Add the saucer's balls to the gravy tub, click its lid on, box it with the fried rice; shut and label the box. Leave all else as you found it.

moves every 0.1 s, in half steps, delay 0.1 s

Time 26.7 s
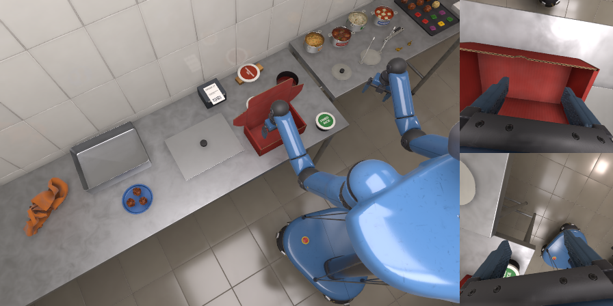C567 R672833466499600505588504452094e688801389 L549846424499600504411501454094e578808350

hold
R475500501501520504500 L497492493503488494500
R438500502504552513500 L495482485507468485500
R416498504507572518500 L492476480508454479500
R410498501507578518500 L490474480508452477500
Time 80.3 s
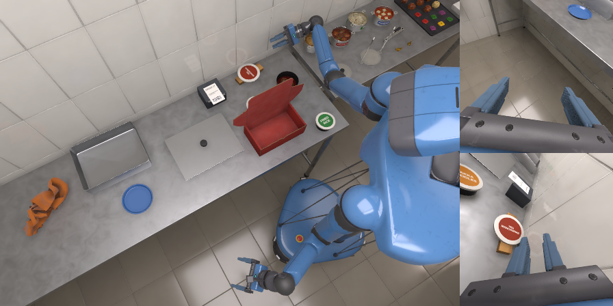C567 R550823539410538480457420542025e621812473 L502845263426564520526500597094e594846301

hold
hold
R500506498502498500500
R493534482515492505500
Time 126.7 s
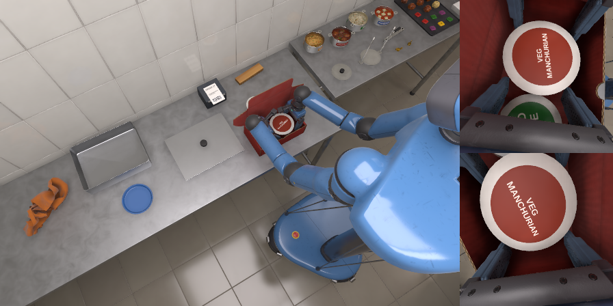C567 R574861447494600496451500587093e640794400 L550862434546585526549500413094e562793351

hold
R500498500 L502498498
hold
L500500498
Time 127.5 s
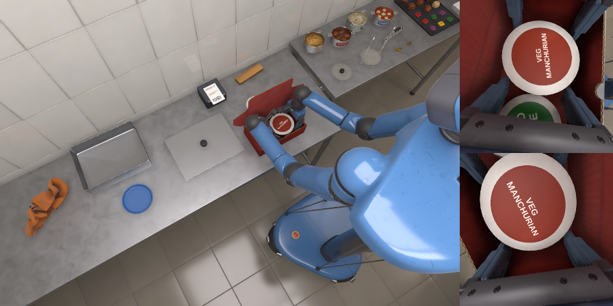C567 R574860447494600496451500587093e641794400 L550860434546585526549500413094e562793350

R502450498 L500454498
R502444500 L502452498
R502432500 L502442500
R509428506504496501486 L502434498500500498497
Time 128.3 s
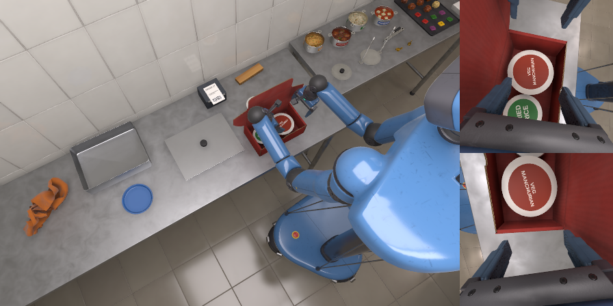C567 R586834455480597517430474567081e654800392 L555833429549582529550501413085e566797343

R569438564546434513500 L556418464507498487500
R549430573542430504488 L547412480509500485492
R532426579539430499500 L527408509509500483500
R521422581537432497496 L510408534509498483494
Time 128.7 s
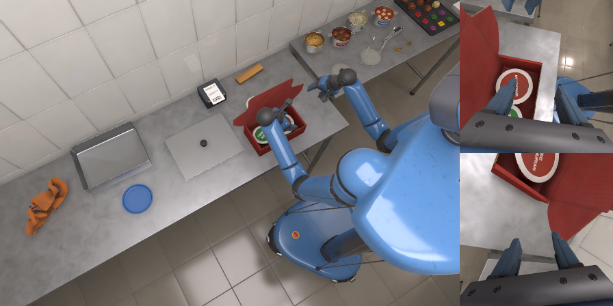C567 R599818469461586531412455513054e661801391 L566814424556575535551501414069e569799340

R517422581535432497500 L496410552509498485500
R519420579535432497497 L488414561507500485493
R522420576535432499500 L486416564507500485500
R523420574535432499496 L486418564509498487494
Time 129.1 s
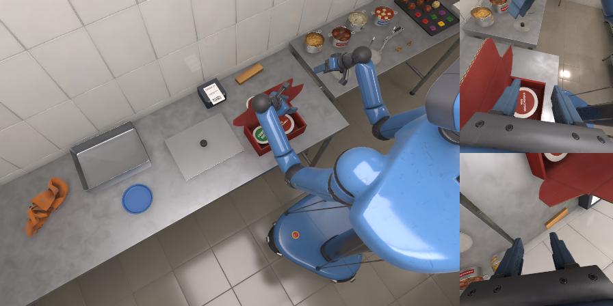C567 R603801487446579529419461456047e659797406 L563795437563567539552500415056e561792352

R523420574537434497500 L484418564508498489500
R521420571537434497496 L484418564509498487493
R521420571535432499500 L483418566509498487500
R521420571535432499497 L482418564509498487494
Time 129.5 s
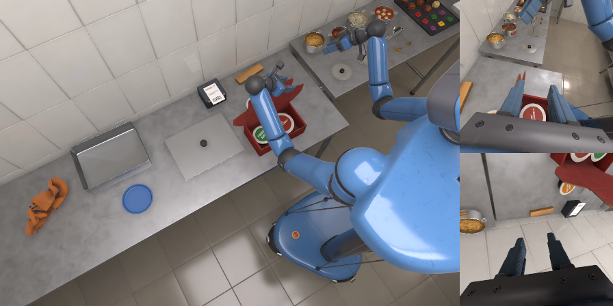C567 R608783503434573519453480414039e660786428 L560776452569558544553501415043e554782366

R523420572535432497500 L484418564509498487500
R525420572535434497496 L484418564509498487493
R525420570535434499500 L484418564508496489500
R526424568535434499497 L484420560508496489496
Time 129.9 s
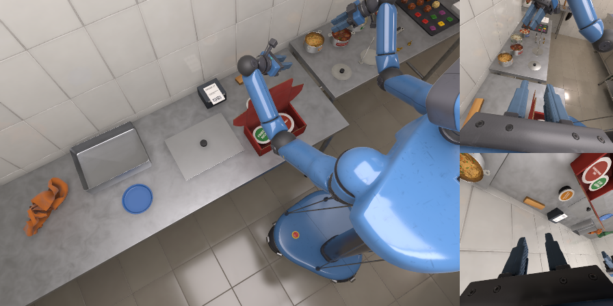C567 R613766519430571502502505400032e662765449 L556759466573549548555501416030e547769377

R523432561533442498500 L486428552508498489500
R519444548527452499500 L488444542506498491500
R509468526516472499500 L492468523
R503490507
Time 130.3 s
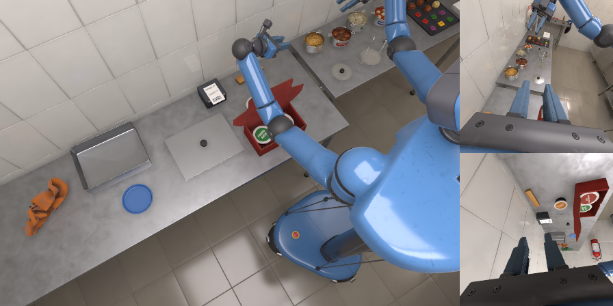C567 R617754530431572491536524410029e664742461 L553747475575543550556500417026e544758384

L500498498502500500500
hold
hold
hold
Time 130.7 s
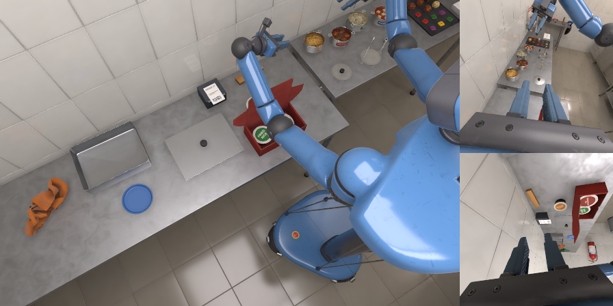C567 R617754529432572492536524410029e664743461 L553746475575542551556501417026e544758383

B498505499
B495513498
B492522497
B489529496
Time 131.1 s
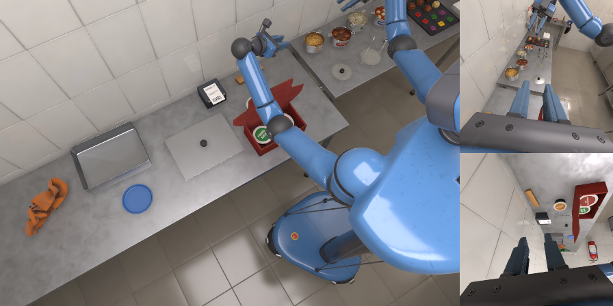C567 R616755527431572492536524410029e661743456 L552747473575543550555501417026e541758380

B486537495
B484544494
B482548493
B481551493
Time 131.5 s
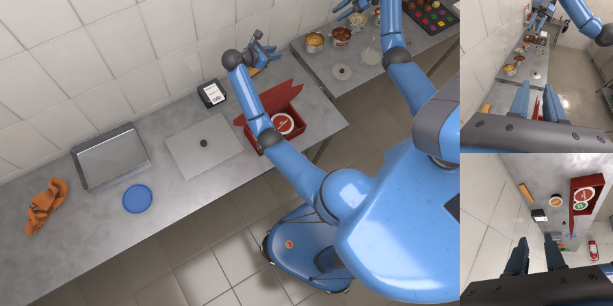C567 R607754510431572493534524409029e652743440 L542747457576542549554501416026e531758365

B480552493
B481552492
B481550492
B482548493
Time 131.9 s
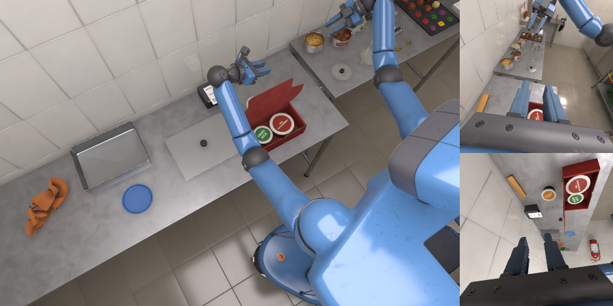C567 R597754490431572495532524408029e641743420 L531747439577542547552501414026e517758348

B484543494
R502500502 B486537495
B489530496
L505502505 B492523497
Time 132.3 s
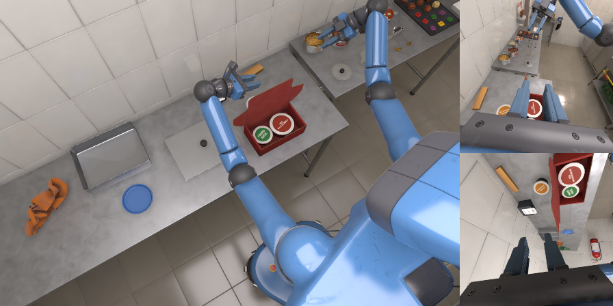C567 R588754476431573496531524408029e631743405 L522746425578542546550501414026e507758335

B495514498
hold
hold
hold
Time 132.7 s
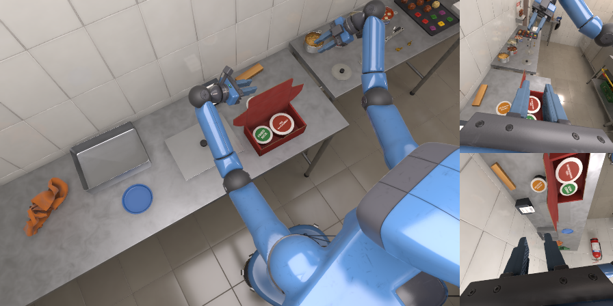C567 R587754473431573496530524408029e630743402 L520747423578542546550501413026e505758332

hold
hold
hold
hold
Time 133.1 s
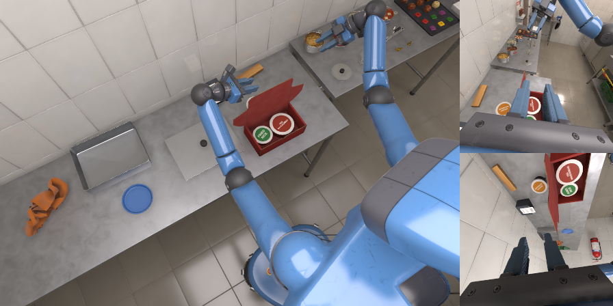C567 R588754474431572496530524408029e630742402 L521747424578542546550501413026e505758333

hold
hold
hold
hold
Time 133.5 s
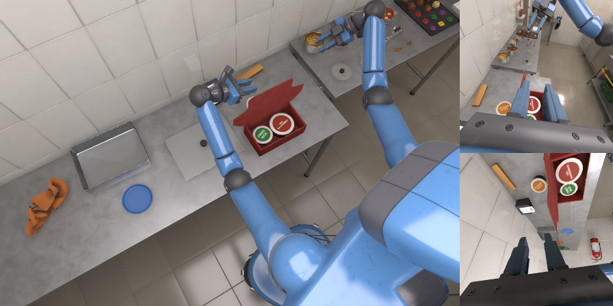C567 R587754473431572496530524408029e629742402 L520747423578542546550501413026e505758332

R500506500e500506500 L500506500e500506500
R498516498e500518500 L498516498e500518500
R498526498e500530500 L498528498e500530500
R498536498e500538500 L498538498e500540500
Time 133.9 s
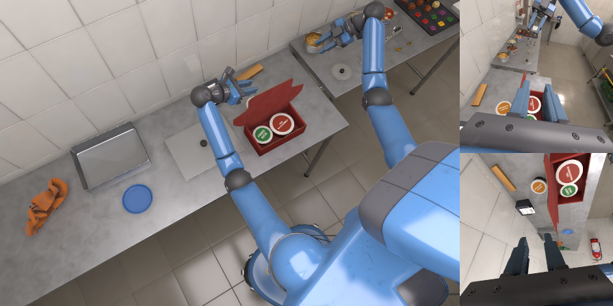C567 R587758473431572496530524408029e630746402 L520750423578542546550501413026e505762332

R500548500e500544498 L500548500e500544498
R502552500e500546498 L502550500e500544498
R502544500e500542500 L502544500e500542498
R500538500e500540500 L500540500e500540500
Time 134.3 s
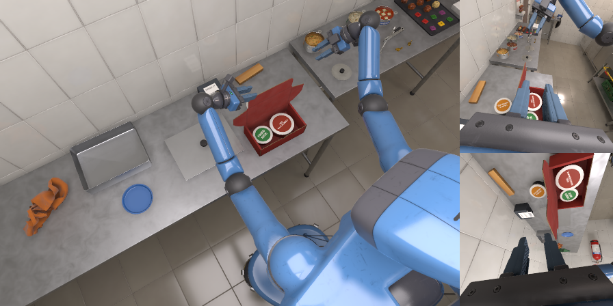C567 R587769474431572496530524408029e630756402 L520761424578542546550501413026e505772332

R500538498e500540500 L500538498e500540500
R500536498e500538500 L500536498e500538500
R500536500e500538500 L500538498e500538500
R500536500e500538500 L500536500e500538500
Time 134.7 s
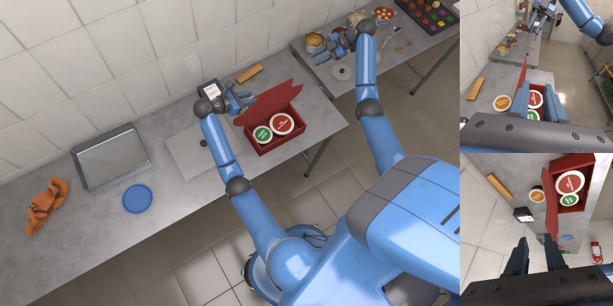C567 R587777474431572496530524408029e630765402 L520770423578542546550501413026e505780332

R500538500e500540500 L500538500e500540500
R500542500e500542500 L500540500e500542500
R500540498e500542500 L500540500e500542500
R500538498e500542500 L500538498e500540500
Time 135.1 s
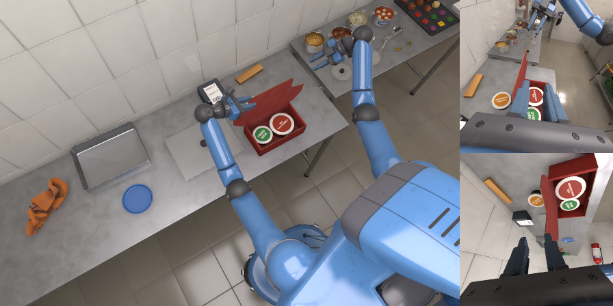C567 R587786474431572496530524408029e630774402 L520779424578542546550501413026e505790332

R500538500e500540500 L500540498e500540500
R500540500e500540500 L500542498e500542500
R500538498e500540500 L500538500e500540500
R500530498e500536502 L500528500e500534502
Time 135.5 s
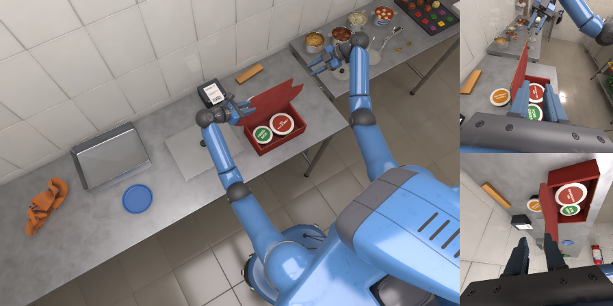C567 R587795474431572496530524408029e630783402 L520788423578542546550501413026e505799332

R500518500e500524502 L500516500e499524504
L500506498
R500500498
hold
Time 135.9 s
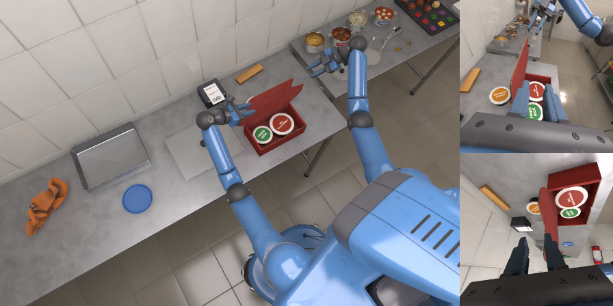C567 R587797474431572496530524408029e630786402 L520790424578542546550501413026e505802332

hold
hold
R496540497 L480522529498500500500
R495578493 L461542556496500497500
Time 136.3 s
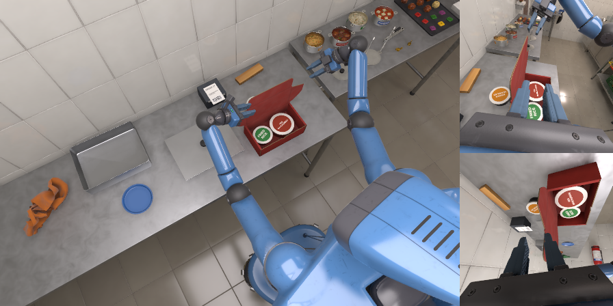C567 R587800473431572496530524408029e629788401 L519791426578542545550500413026e504799333

R489582492 L471546558496500497500
R485564495 L495538546
R478546496 L516528532
R476534495502500500497 L527520519500500502497
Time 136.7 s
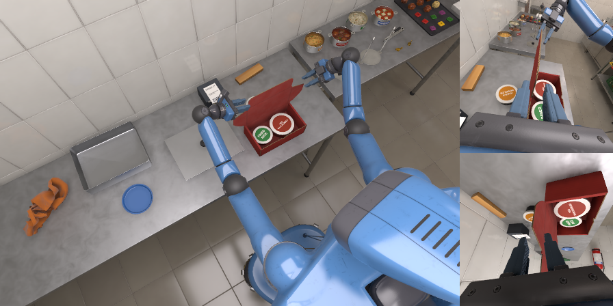C567 R584815472431572496530524408029e628796398 L517800436579542544549498413026e503789338

R476528495 L528514513502500502497
R476524497 L524510511506498503500
R483518495494508499497 L516508503513500507497
R490512488488518498497 L507506495522500512497
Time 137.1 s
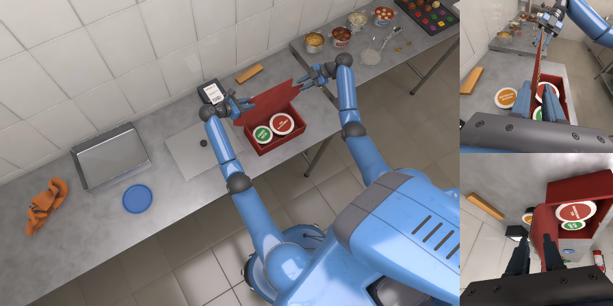C567 R579821471431573497528523407026e625799396 L522803438578542546549504413021e507792338

R497506481484528497500 L506502491530500516497
R503500476480536496497 L507500487531500518497
R507500475476540495500 L509502483540500524497
R506500477476540495497 L509508483555500531497
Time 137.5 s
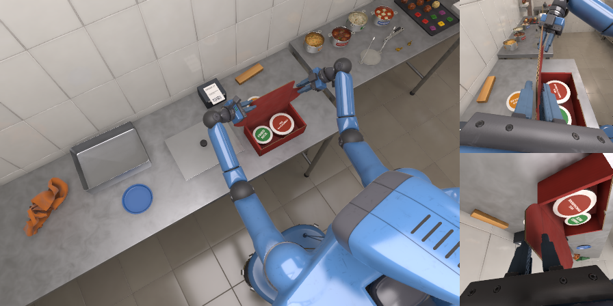C567 R579822467433575504504508400021e625807391 L523803436572540557547533418015e510805332

R503500482484526497500 L509512483563500534497
R500502492494510499497 L511516484564500537500
R498502500 L510524488566500539497
R497502504500500500497 L508528491568500539500
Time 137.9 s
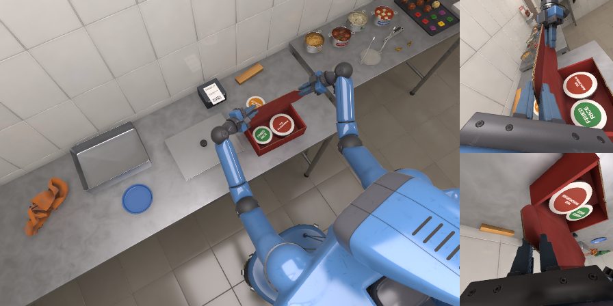C567 R580822464435576507491502400016e625810388 L525805432563525574531578446015e516821320

L507534497566500539497
R499502504500500500497 L506536499566500539497
L504536503564500539497
R499502504500500500497 L503536505562498538497
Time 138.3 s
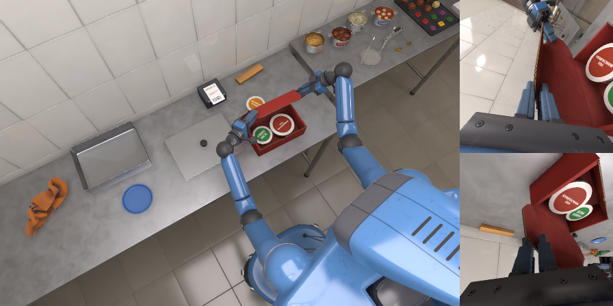C567 R580821465435576507492502400012e625810389 L526810430558503581505600493011e520830311

L500532508562498538497
R500502502500500500497 L500530508556500535500
L500518508535500521497
R500502502500502500497
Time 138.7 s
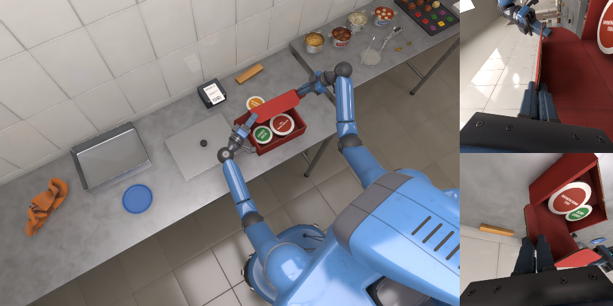C567 R580821465435576506492502400009e625810389 L526814431559485579482593531003e520830310

hold
hold
R500500500500500500500 L500500500500500500500
R500500500500500500497
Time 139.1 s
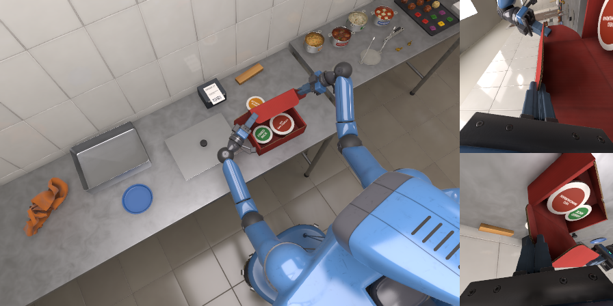C567 R580822464435576506493502400005e625810388 L526814431559484579482593532003e520830310

R500500502 L500500502
hold
hold
R505502505496504501500 L500496498478502488500
